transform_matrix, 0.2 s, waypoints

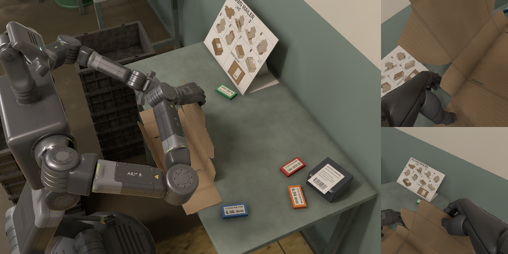R 498 25 275, 18 30 -94, 97 12 22, 0, tips 17 55 119, 21 68 125, 4 65 124, -12 63 121, -27 67 109. L 506 213 33, 22 -10 -97, -88 41 -24, 73, tips 15 -3 125, 21 -91 125, 4 -91 125, -12 -91 122, -27 -91 108. Base. Camera 72 -1005 1415, 25 60 -76, 91 -41 -3
right matrix: -0.181 0.967 0.178 0.498 0.945 0.121 0.302 0.025 0.271 0.223 -0.936 0.275; gripper: 0.000; thumb: 0.017 0.055 0.119; index: 0.021 0.068 0.125; middle: 0.004 0.065 0.124; ring: -0.012 0.063 0.121; little: -0.027 0.067 0.109
left matrix: -0.426 -0.878 0.217 0.506 -0.905 0.413 -0.104 0.213 0.002 -0.241 -0.971 0.033; gripper: 0.073; thumb: 0.015 -0.003 0.125; index: 0.021 -0.091 0.125; middle: 0.004 -0.091 0.125; ring: -0.012 -0.091 0.122; little: -0.027 -0.091 0.108
base: 0.000 0.000 0.000

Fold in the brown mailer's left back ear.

right matrix: -0.179 0.970 0.163 0.498 0.946 0.124 0.298 0.025 0.269 0.207 -0.941 0.267; thumb: 0.016 0.065 0.114; index: 0.021 0.053 0.121; middle: 0.004 0.059 0.122; ring: -0.013 0.061 0.121
left matrix: -0.388 -0.905 0.171 0.476 -0.922 0.381 -0.075 0.205 0.002 -0.187 -0.982 0.034; thumb: 0.015 -0.003 0.124; middle: 0.004 -0.090 0.125; ring: -0.012 -0.092 0.122; little: -0.028 -0.092 0.108
